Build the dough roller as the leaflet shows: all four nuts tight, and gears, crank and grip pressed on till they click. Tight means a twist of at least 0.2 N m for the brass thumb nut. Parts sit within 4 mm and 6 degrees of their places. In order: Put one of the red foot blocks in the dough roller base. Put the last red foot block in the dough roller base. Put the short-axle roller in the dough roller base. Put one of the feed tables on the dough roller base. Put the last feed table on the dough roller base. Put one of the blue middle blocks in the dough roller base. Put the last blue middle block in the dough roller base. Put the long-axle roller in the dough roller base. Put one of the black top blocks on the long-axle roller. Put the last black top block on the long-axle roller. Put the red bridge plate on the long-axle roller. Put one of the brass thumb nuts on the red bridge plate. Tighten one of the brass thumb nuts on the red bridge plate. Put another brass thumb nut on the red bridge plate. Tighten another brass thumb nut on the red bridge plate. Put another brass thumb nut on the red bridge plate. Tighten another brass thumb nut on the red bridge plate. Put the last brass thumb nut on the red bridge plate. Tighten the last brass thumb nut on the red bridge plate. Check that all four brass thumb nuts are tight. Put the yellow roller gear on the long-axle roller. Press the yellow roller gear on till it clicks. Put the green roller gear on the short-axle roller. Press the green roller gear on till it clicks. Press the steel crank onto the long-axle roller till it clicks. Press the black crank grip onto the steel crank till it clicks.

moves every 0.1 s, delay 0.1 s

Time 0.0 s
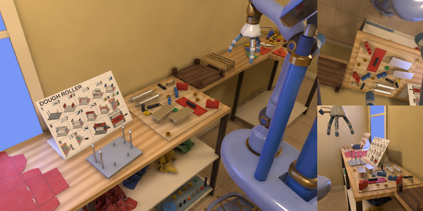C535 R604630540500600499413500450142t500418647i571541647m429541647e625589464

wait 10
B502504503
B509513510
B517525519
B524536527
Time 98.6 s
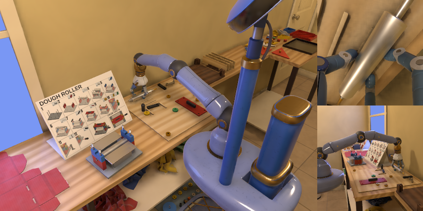C535 R467722588497600504435495576045t500469647i526515647m474515647e522645525

Rt500507498i493496498m507496498
R500495500
R500487500i495495499m505495499
R500480500t500507498i495495498m505495498
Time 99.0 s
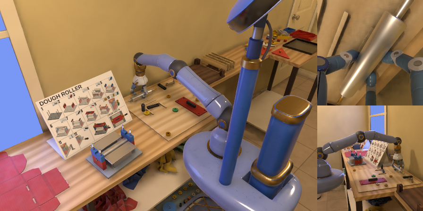C535 R467721589497600504435495576038t500471646i522515645m479514645e522645525

R500478500t500509497i494494497m506494497
R501482500t500510497i493494497m507494497
R500490500t500512497i493493497
Rt500513496i493493497m505494497
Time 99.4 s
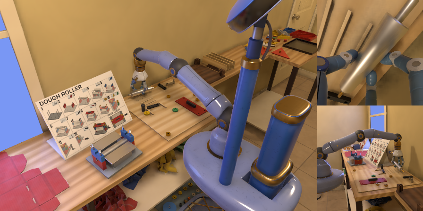C535 R467714589497600504435494576034t500470646i519514645m483513644e523643525

Rt500514495i494492496m505493497
Ri493491496m506491496
R502491498t500515494i493490496m507491496
R503478496t500516494i492490496m507490496
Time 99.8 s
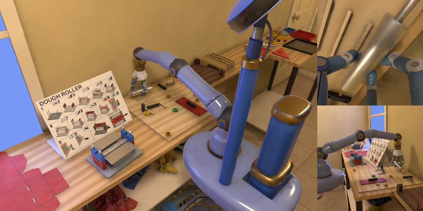C535 R467713589497600504435495576032t500471647i517513644m484513644e523643525

R506468485t500517493i492489495m507490495
R511463469500499499500t500518493i492488495m508489495
R511466453501499499500i492488494m508488494
R504474443501499499500i493488495m507488495
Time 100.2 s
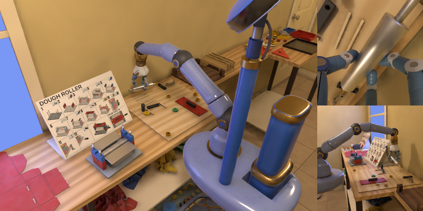C535 R471700580497600505434494575030t500471647i515513644m485512644e526629519

R496482437500498498500t500517493i495488495m505489496
R492486436500498498500t500516494i496489496m504489497
R490488435501498498500i497489497m503489497
R488489435m502490497
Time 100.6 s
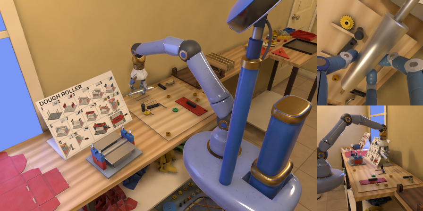C535 R469693554498600507432493573030t500470647i515512644m485512644e531610501

R486490435500499498500i498489497
R486490436500498497500t500516494i499489497m501490497
R486491437i499490497m500490498
R484492436501498498500
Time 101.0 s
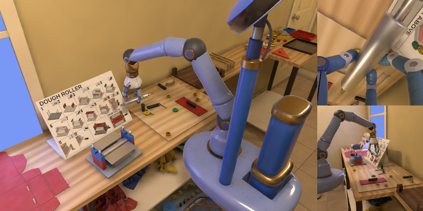C535 R464689526501600509430494572030t500470647i516512644m485512644e533603487

R483493437501498498500i499490497
R482494438500498498500
R480495439500498498500t500517493i498489497m501489497
R479497438501498498500
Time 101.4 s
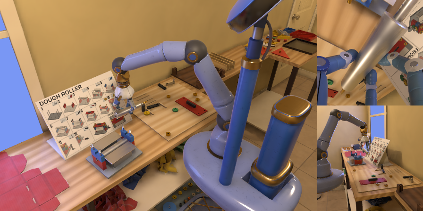C535 R457687499503599511428494570030t500470647i516512644m484512644e532601477

R477498439501498499500
R476499439501498499500t500519492i498488496m501488497
R478505446501498498500t500520492i497487496m502488497
R482514454i496487496m502487497
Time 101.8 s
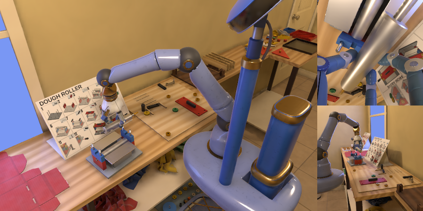C535 R448687473505599513426494567030t500470647i516511644m484511644e525605468

R488520469t500521491m503487496
R494519486m502487496
R499514497i498487496m501487497
Rt500520492m500488497
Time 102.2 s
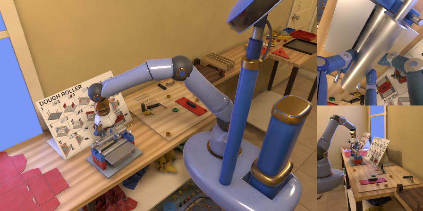C535 R443695462506599514426495567030t500470647i516511644m485511644e518611463

Ri499488497
R500498500
R500499500
R500500500501500499500
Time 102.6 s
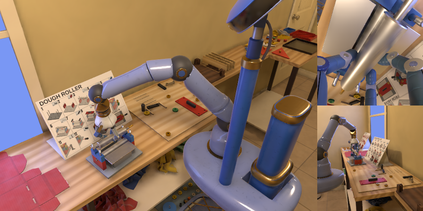C535 R443696462506599514426495567030t500469647i516511644m484511644e518611463

R499500501503500497500
R498502501503500497500
R499506500
R500507500m500489498
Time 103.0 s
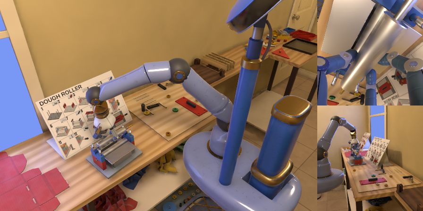C535 R443697462509598517426495567030t500470647i516511644m484511644e516613462

R501506500
R500505500
R500504500t500519492i499489497
R500505500i500489497
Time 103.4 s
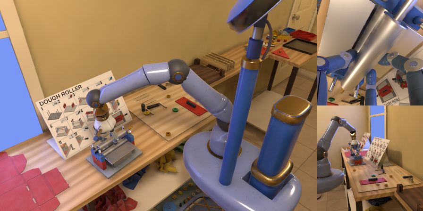C535 R443700462509598517426495567030t500470647i516511644m484511644e515614462

R501507500
R501508500i499489497
R500508500t500521492i498488497m501488497
R500506500t500521491i498487496
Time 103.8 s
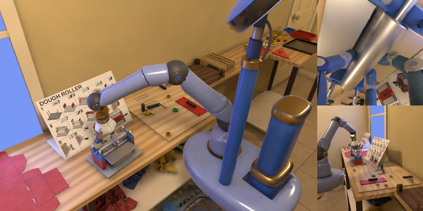C535 R443703462509598517426495567030t500469647i516511644m484511644e514614462

Rm501487496
hold
Rm501487497
hold
R500500501t500511496i498495498m502495498
Rt500500501i499500500m500500499
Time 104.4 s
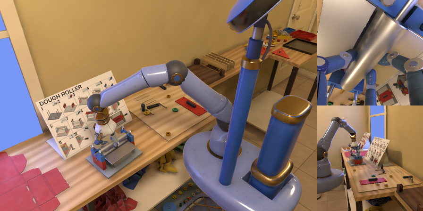C535 R443705462509598517426495567030t500469647i516511644m484511644e514615462

Rt500499500i501500500m499500500
Rt500499499i502500500m498500500
Rt500499499i503501500m497501500
Rt500498499i503501500m497501500
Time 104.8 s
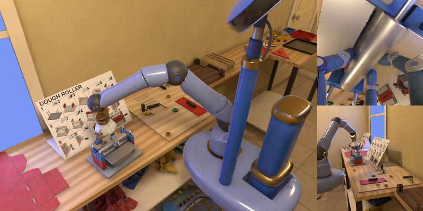C535 R443705463509598517426495567034t500466647i517512644m484512644e514615462

Rt500492500i513506502m486507502
Rt500493500i513506502m486506502
Rt500497500i511505502m489505502
Rt500502500
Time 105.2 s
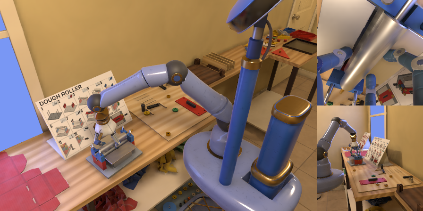C535 R443705463509598517426495567055t500460646i528517646m471517645e514615462

R500496500m497501501
R500489500
R501480500i501500500
R501472500
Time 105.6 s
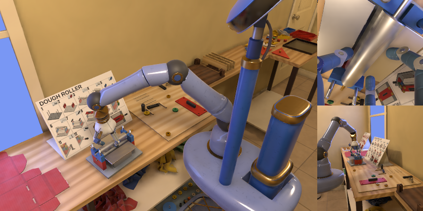C535 R443702463509598517426495567059t500462646i532519646m468519647e514614462

R500470500
R500471500
R500480500
R500491500
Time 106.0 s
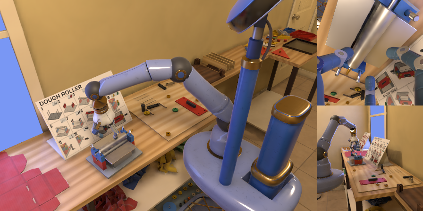C535 R443690463508598517426495567059t500462646i532519646m468519647e517612462

hold
hold
R501500500
R503500505500501500500t500505500i496498500m504497500
R507501515499502500500
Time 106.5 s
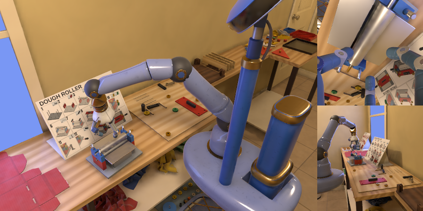C535 R443689463509598517426495567059t500462646i532519646m468519647e517611462

R513502528499503501500t500505500i496498500m504497500
R519503541498504502500t500503499i496497499m505498499
R523503550498505502500t500511497i486492495m514492495
R526504554498505502500t500502499i497498499m503498499
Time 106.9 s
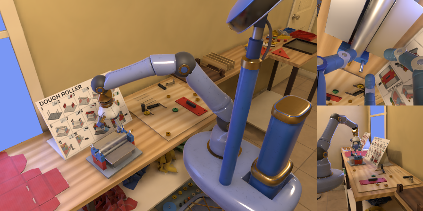C535 R448690474508599515429495570048t500468646i528516646m472516646e522607467

R526505555498505502500t500498501i503502501m497502501
R526506556498506502500t500495502
R526507555498506502500i504502502
R526509555498506502500
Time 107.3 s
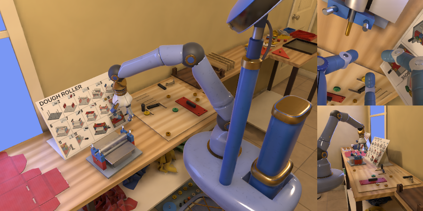C535 R457692494506599511434495575042t500470646i525514645m476514646e530602475

R526511555498505502500
R525513555498505501500
R525515554498506501500
R525517554498506502500e500507521
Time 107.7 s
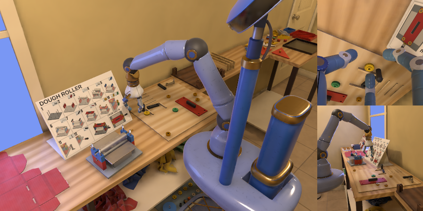C535 R469697521504600507441497581046t500469646i527516647m473516646e534602484

R526518553498505502500
R525519553498505502500
R525519552498505501500
R522518548498505501500
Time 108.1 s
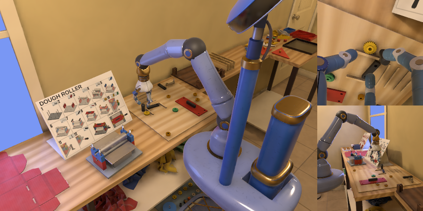C535 R479705543502600503448499585046t500469646i527516647m473516646e534605494

R518514538499504501500
R513510527500503501500
R508506515500502501500
R503502507
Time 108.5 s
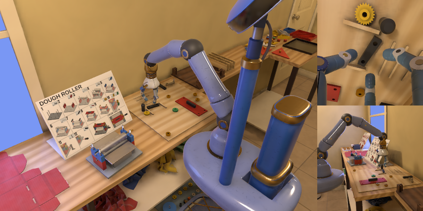C535 R487711560500600500453500588046t500469646i527516647m473516646e534611505

hold
hold
hold
R500508499
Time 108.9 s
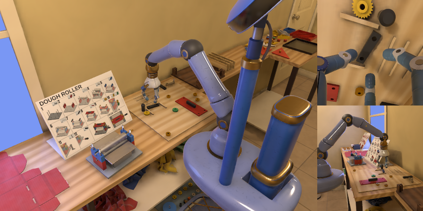C535 R488712562500600500454500589046t500469646i527516647m473516646e534612506

R499516499
R499519499
R499519499
R500516499
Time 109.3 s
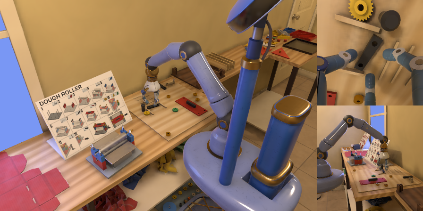C535 R487718562500600500454500589046t500469646i527516647m473516646e532614507

R500513500
R500507500
hold
hold
